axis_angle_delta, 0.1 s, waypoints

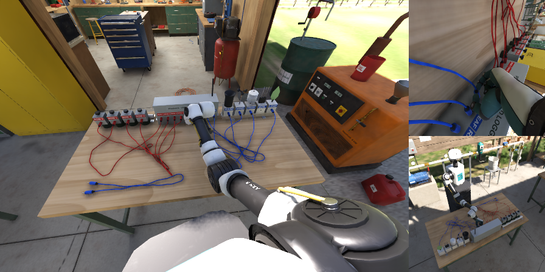R 690 -218 55, 65 -41 -64, 23 91 -34, 3, tips 18 34 106, 19 58 109, 6 46 62, -10 43 56, -22 42 51. Base. Head -22 48. Camera 72 -32 635, 61 -25 -75, -37 -93 0

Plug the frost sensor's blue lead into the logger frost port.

position: 0.4 0.0 0.0; rotation: 0.98 0.19 -0.08 0.3; gripper: 0.1; thumb: 0.1 0.8 -0.4; index: 0.1 -0.9 -0.5; middle: 0.0 0.0 0.0; ring: 0.0 0.0 0.0; little: 0.0 0.0 0.0
base: 0.0 0.0 0.0
head: 0.3 -0.1
